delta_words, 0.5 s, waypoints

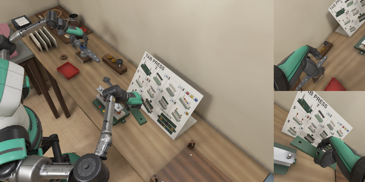R -16 888 643, 0 100 1, 86 -1 51, 32, tips 15 23 125, 24 70 126, 7 70 125, -10 43 56, -22 42 51. L -329 807 1024, 0 100 0, -91 0 -42, 35, tips 15 -22 124, 23 -72 126, 7 -72 125, -10 -40 66, -21 -39 59. Base. Camera 1064, 0 77 64, 100 0 0

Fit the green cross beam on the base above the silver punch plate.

R left 105 up 13 away 113 ccw 9 close 15t503531490i498484496m499485495r500500500l500500500 L right 0 close 1t500500500i500500500m500500500r500500500l499500500 B500500500
